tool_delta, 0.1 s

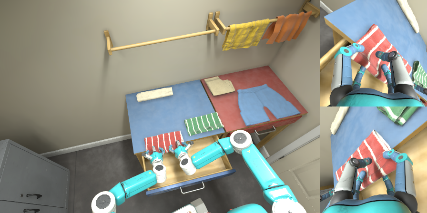R 61 1041 401, -20 60 78, 12 80 -59, 33, tips 0 -15 123, 36 0 123, 0 32 123, -37 0 124. L -85 1037 366, -20 60 78, -13 -80 58, 33, tips 0 15 123, 36 0 123, 0 -32 124, -37 0 124. Base. Camera 1868, -4 83 56, 100 5 0

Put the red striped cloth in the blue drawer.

R500494500506500500501t500500500i500500500m500500500r500500500 L500508501494500500500t500500500i500500500m500500500r500500500 B500500500
